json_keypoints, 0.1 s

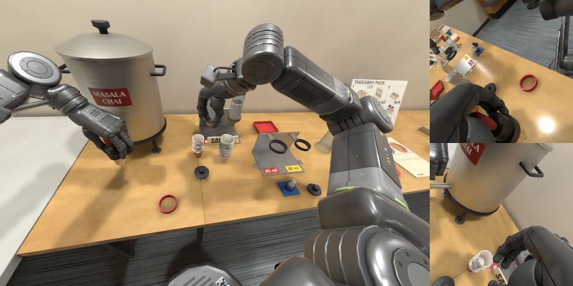R 456 -237 245, 0 1 -100, 99 16 0, 24, tips 15 27 124, 24 66 126, 6 66 125, -10 40 67, -21 39 59. L 535 30 161, -1 0 -100, 63 78 -1, 38, tips 15 -20 124, 24 -73 126, 6 -73 126, -10 -40 66, -21 -39 59. Head -32 36. Camera 157 -47 498, 58 -42 -70, -51 -85 9
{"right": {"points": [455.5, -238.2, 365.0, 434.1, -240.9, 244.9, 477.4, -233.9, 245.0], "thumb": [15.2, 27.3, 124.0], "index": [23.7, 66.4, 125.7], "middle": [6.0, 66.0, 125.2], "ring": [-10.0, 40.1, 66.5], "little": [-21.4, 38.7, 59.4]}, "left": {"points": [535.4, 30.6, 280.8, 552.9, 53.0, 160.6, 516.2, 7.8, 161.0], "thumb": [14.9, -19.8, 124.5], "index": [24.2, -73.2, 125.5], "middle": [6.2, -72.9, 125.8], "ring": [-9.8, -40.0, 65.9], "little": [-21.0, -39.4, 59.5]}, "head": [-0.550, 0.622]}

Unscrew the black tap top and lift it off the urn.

{"right": {"points": [455.4, -238.3, 365.0, 434.0, -241.1, 244.9, 477.2, -234.2, 245.0], "thumb": [15.2, 27.2, 124.0], "index": [23.7, 66.5, 125.2], "middle": [6.0, 66.0, 125.1], "ring": [-10.1, 40.4, 65.9], "little": [-21.2, 38.6, 59.3]}, "left": {"points": [535.2, 29.1, 280.7, 545.1, 47.9, 160.7, 524.5, 11.6, 160.6], "thumb": [14.9, -20.8, 123.5], "index": [23.3, -72.2, 124.5], "middle": [6.1, -71.9, 124.8], "ring": [-9.9, -40.4, 65.7], "little": [-21.3, -39.3, 58.9]}}
